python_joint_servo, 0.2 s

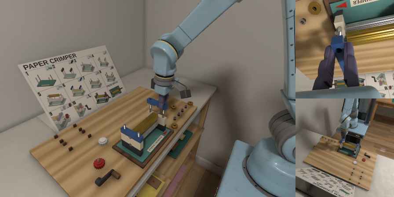R joints -16 16 -9 123 -8 47 -8, 445 56 958, 0 0 -100, 0 100 0, 15. Torso joints 478. Camera 207 479 1277, 50 -69 -52, -81 -59 2
arm.servo_j([-0.281, 0.276, -0.161, 2.154, -0.148, 0.828, -0.146])
arm.gripper.move(0.015)
torso.move(0.478)

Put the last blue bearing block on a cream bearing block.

arm.servo_j([-0.281, 0.278, -0.160, 2.157, -0.145, 0.821, -0.144])
arm.gripper.move(0.000)
